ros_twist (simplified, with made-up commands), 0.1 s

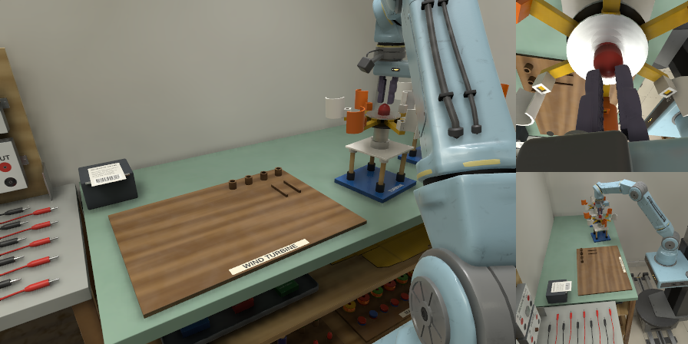R 527 -361 232, 1 1 -100, -92 -40 -1, 12. Base. Camera -38 291 417, 80 -43 -42, -48 -87 -3

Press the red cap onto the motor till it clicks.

twist: {linear: {x: 0.000, y: 0.000, z: 0.000}, angular: {x: 0.00, y: 0.00, z: 0.00}}
gripper: {position: 0.012}
cmd_vel: {linear: {x: 0.000, y: 0.000}, angular: {z: 0.00}}
